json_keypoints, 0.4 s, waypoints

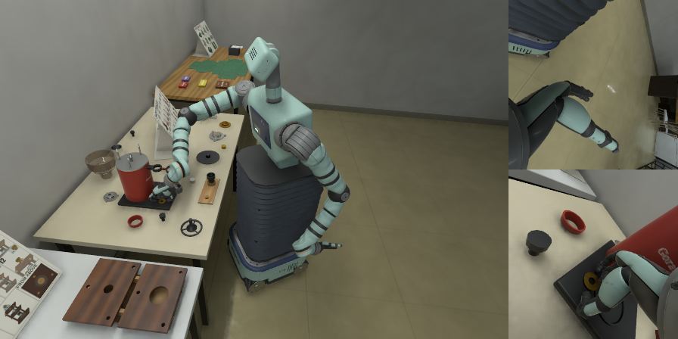R 578 -27 736, 0 0 -100, 95 -31 0, 26, tips 13 13 91, 13 66 91, 5 36 62. L -131 397 584, -89 45 6, 31 50 81, 81, tips 13 10 103, 18 -89 104, 3 -90 105. Base. Camera 597 922 1633, -35 -70 -62, -91 41 5
{"right": {"points": [577.1, -28.0, 855.7, 555.6, -20.3, 735.6, 599.5, -34.7, 735.8], "thumb": [13.2, 12.5, 90.5], "index": [13.3, 66.4, 91.0], "middle": [5.2, 36.3, 62.3]}, "left": {"points": [-24.2, 343.1, 576.2, -115.8, 421.8, 624.6, -146.7, 372.0, 542.9], "thumb": [12.7, 10.3, 103.3], "index": [17.8, -89.0, 104.3], "middle": [3.5, -89.5, 105.2]}, "base": [0.0, 0.0, 0.000]}

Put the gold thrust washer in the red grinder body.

{"right": {"points": [577.0, -28.3, 853.5, 558.7, -21.6, 733.5, 595.8, -33.8, 733.5], "thumb": [13.2, 17.6, 90.5], "index": [13.3, 61.5, 92.0], "middle": [5.3, 36.1, 61.4]}, "left": {"points": [-23.6, 342.9, 576.5, -115.1, 421.7, 625.0, -146.1, 371.8, 543.3]}, "base": [0.1, 0.3, 0.001]}
